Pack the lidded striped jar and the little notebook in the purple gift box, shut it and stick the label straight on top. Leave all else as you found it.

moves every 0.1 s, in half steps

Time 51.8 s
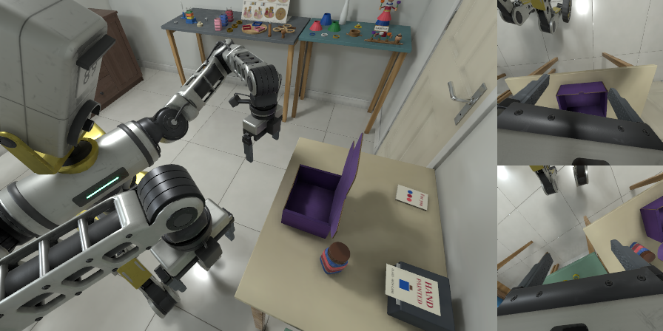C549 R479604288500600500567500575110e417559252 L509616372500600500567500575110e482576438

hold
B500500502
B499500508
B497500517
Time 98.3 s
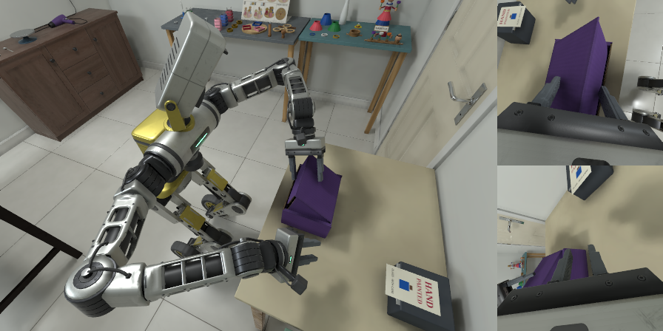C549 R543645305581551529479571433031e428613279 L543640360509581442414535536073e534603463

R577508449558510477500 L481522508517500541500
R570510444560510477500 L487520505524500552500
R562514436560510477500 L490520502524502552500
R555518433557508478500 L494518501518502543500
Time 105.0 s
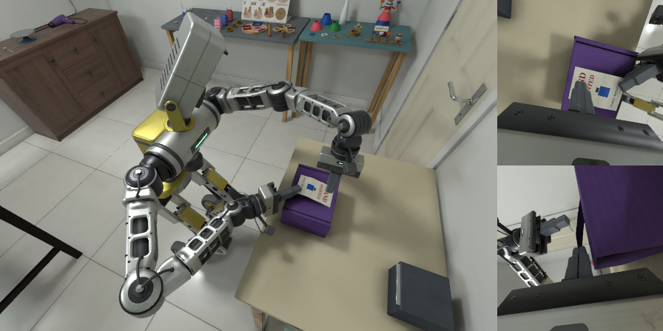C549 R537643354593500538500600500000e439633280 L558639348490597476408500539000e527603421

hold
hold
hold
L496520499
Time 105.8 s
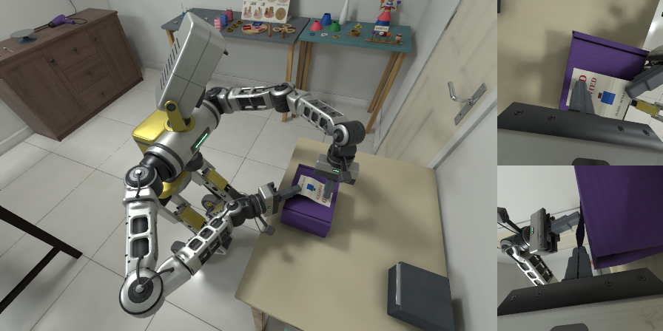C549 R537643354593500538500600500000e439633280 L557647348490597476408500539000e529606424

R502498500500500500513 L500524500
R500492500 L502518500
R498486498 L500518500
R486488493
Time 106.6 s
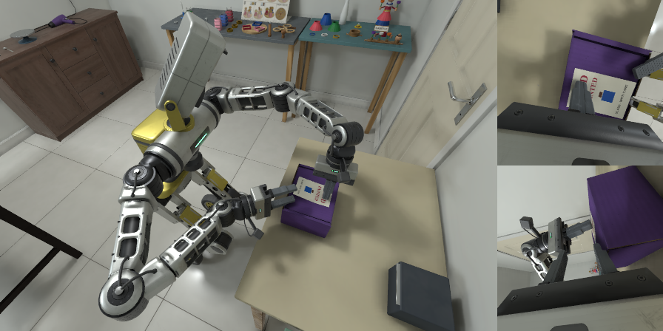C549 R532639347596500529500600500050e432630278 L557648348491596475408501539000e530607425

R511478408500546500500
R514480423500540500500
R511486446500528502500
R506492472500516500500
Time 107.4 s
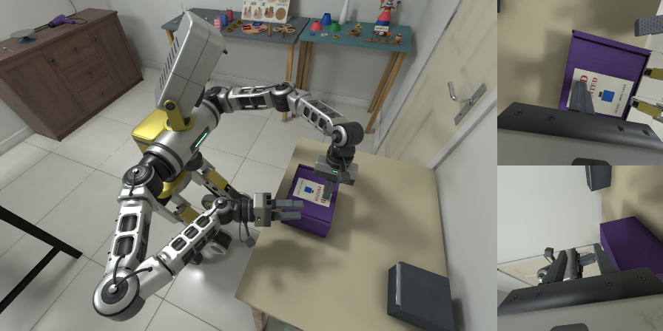C549 R534634330600500498500600500050e431626278 L557648348491596475408501539000e530607425

L502492500
L496470501
L468468513
L442488527e515474560
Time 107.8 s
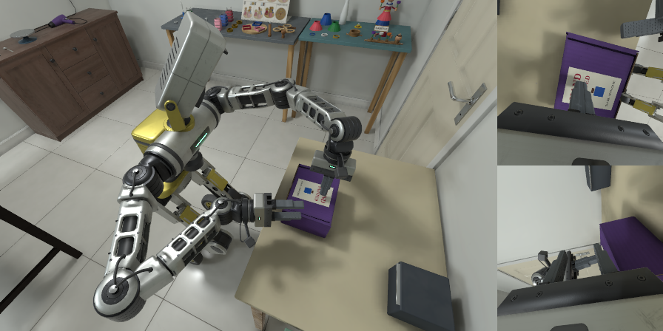C549 R534634330600500498500600500050e431627278 L552643350490597476408500539000e530604426

L456512522
L481526508
L496532501
L500530502
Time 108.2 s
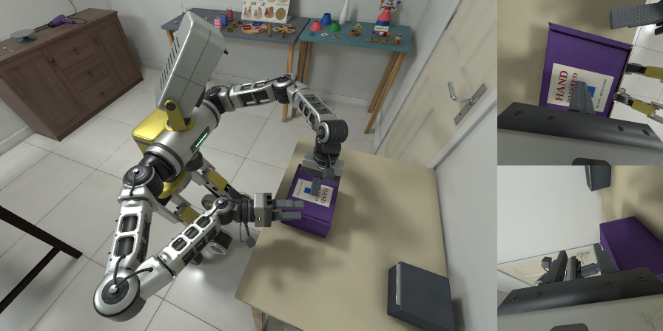C549 R534634330600500498500600500050e431626278 L548648352490597476408500539000e532604433

L500518500
L500518500
hold
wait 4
L500490500
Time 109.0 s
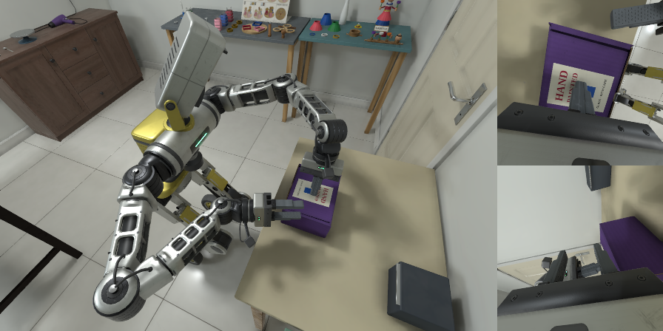C549 R534634330600500498500600500050e431627278 L548648352491596475408501539000e532604434

L495468503
L466468513
L442488527
R500500500 L456512522
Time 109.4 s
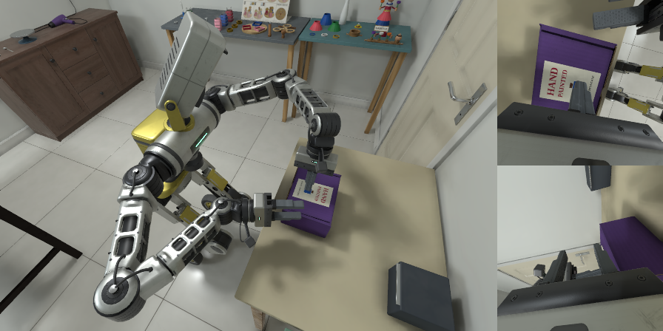C549 R534634330600500499500600500050e431626278 L542644355490597476408500539000e532601438

L483526508
L498532498
L502530500
L500520500
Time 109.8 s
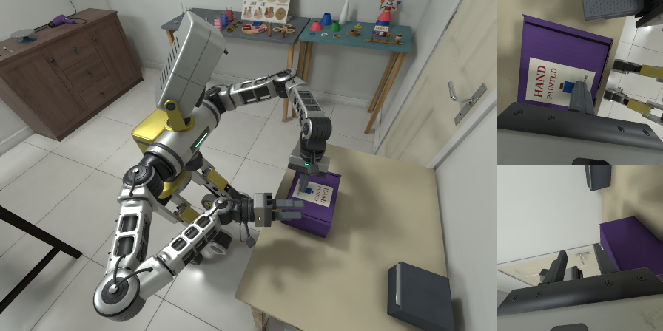C549 R534634330600500498500600500050e431626278 L539648356490597476408500539000e533603440

hold
hold
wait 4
L500492502
L503466503502500502540
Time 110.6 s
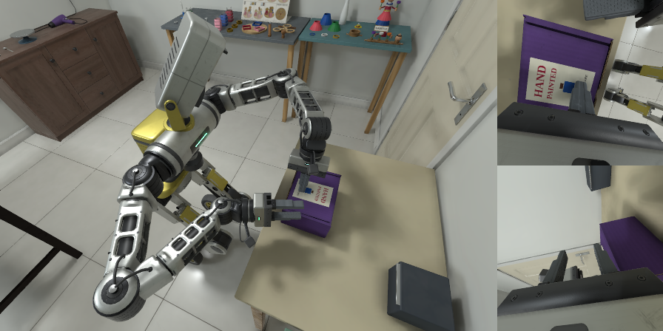C549 R534634330600500498500600500050e431627278 L539648356490597476408500539000e533603440

L511434520500500500540
L518418543500500500535
L526404562
L528398565e484458538
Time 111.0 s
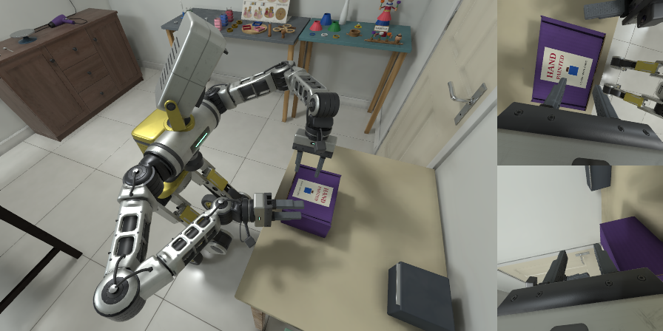C549 R534634330600500499500600500050e431626278 L543631364490597476408500539050e531596445

L522412557
L517436539
L509468521
hold
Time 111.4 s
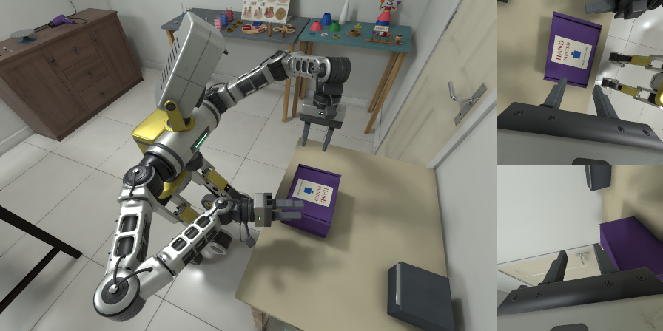C549 R534634330600500498500600500050e431627278 L547617373490597476408500539050e529591449

L500500500
hold
hold
hold
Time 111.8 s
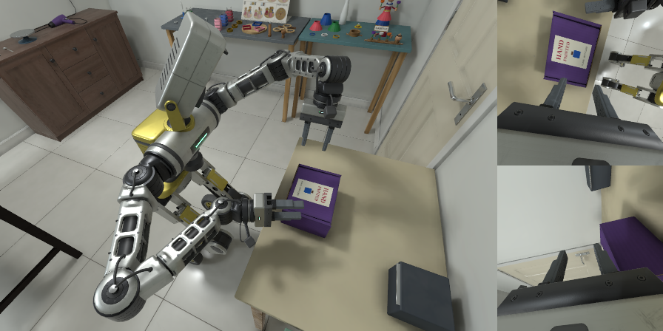C549 R534634330600500498500600500050e431627278 L547617373490597476408500539050e529591449

hold
hold
hold
hold
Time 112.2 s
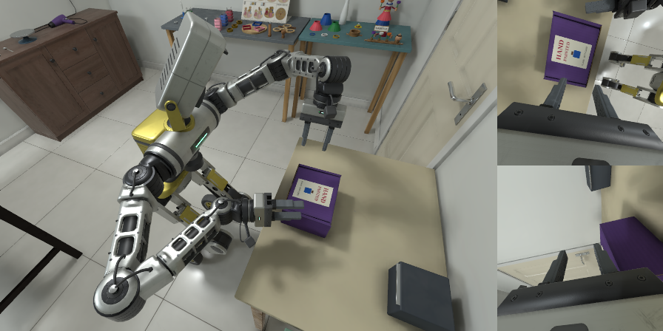C549 R534634330600500498500600500050e431627278 L547617373490597476408500539050e529591449

done
